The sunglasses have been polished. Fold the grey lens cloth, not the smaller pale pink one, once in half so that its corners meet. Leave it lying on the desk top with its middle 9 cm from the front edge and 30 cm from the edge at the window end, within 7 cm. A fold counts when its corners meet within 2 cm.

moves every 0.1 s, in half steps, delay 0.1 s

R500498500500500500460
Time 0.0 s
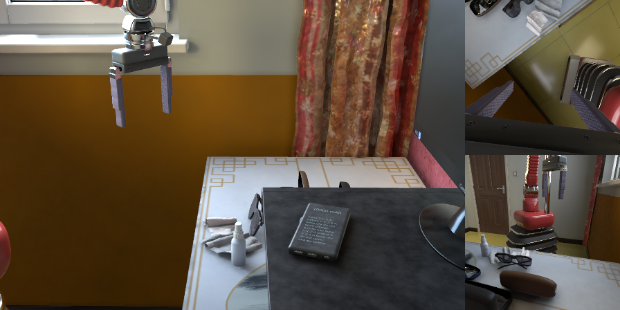C523 R452609567500600501430501429128

R508502494500494500460
R521508482500488500460
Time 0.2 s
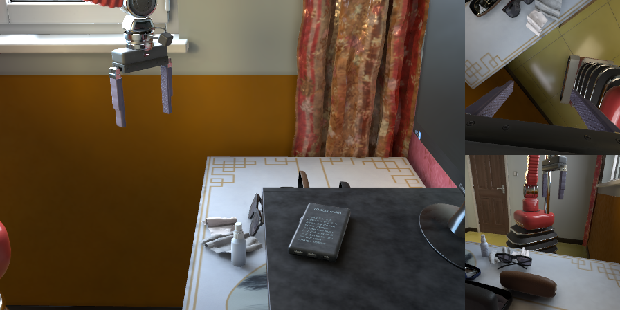C523 R452609567500600501430501429128

R539518466500478500500
R552526455500468500500
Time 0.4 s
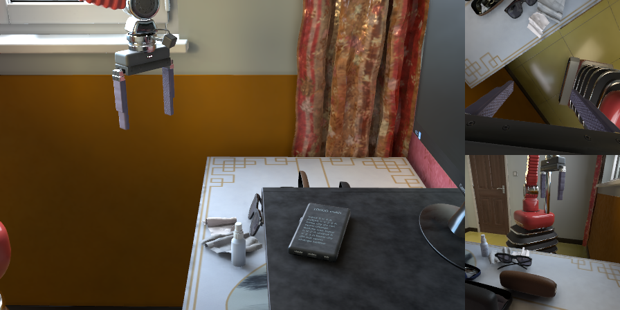C523 R454610565500600501434501425128

R560532446500462500460
R562530445500462500460
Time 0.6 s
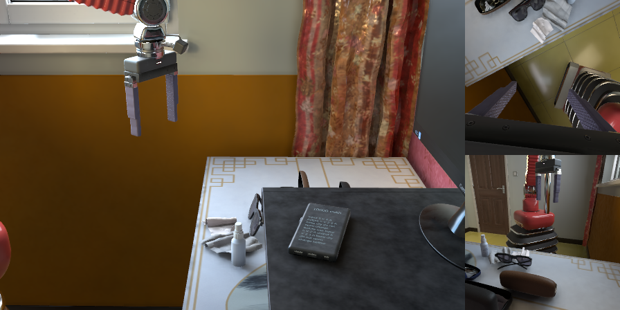C523 R460613560500600501444501417110

R563532443500462500460
R562532445500462500460
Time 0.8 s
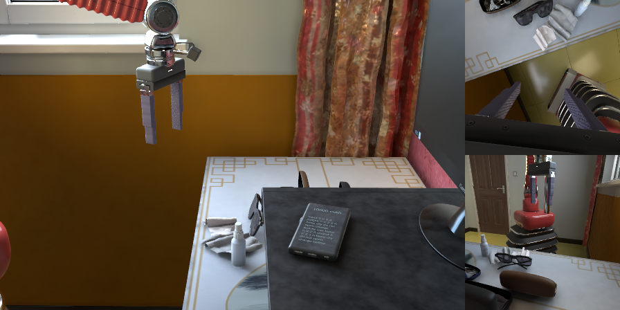C523 R466616555500600501455501411092

R563532443499462498460
R562530445499462498460
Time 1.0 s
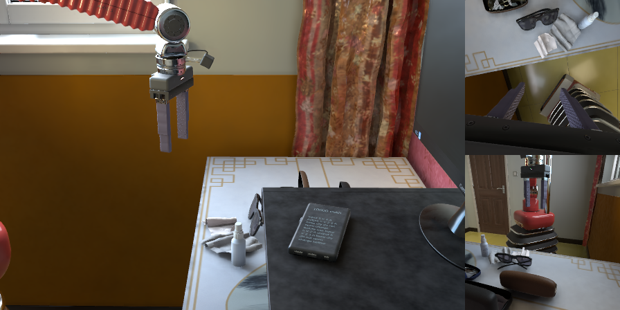C523 R474621548499600501470501404070

R562530445499462498460
R562532445500462500460
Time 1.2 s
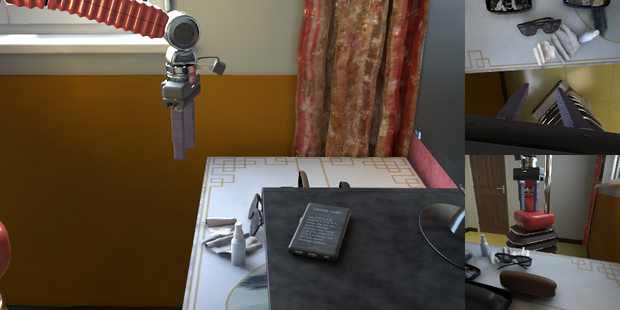C523 R479623544500600501480501402056

R562532445500462500468
R563532443500462500500
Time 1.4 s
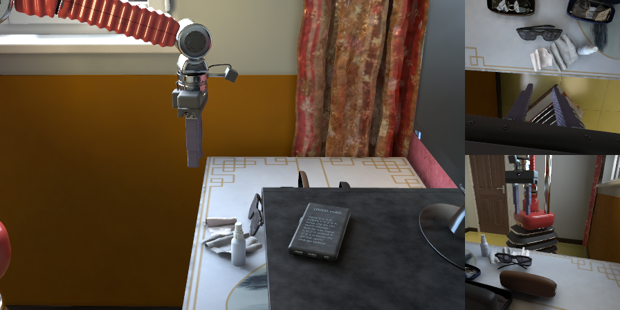C523 R485626538500600501493501400038

R562532445499462498500
R562532445499462498500
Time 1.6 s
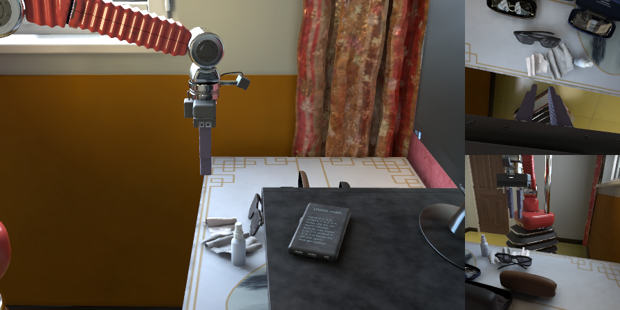C523 R493631531499600501510501400020

R562532445500462500500
R564532445500460500500
